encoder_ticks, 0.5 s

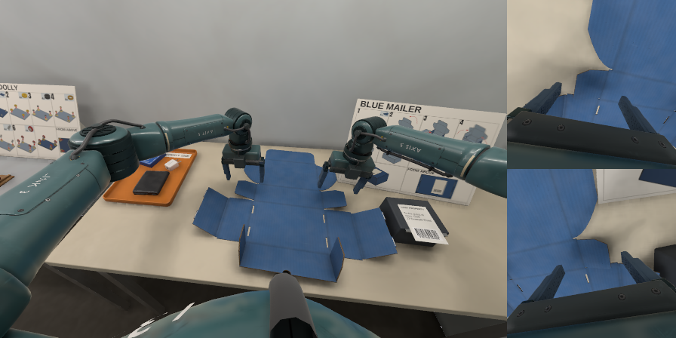R joints 83 31 -96 66 -88 76 36, 574 -200 72, -1 8 -100, -2 -100 -8, 105. L joints 80 18 -92 59 -92 79 40, 578 106 69, -1 -7 -100, -2 -100 7, 106. Torso joints 402. Base. Camera 112 12 536, 73 10 -67, 14 -99 0
2991,2396,953,2795,1050,2916,2457,105,2963,2249,999,2723,999,2944,2507,106,402,0,0,2048

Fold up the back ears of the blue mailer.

2941,2363,943,2757,1028,2863,2461,105,2920,2207,986,2670,978,2897,2501,106,402,0,0,2048
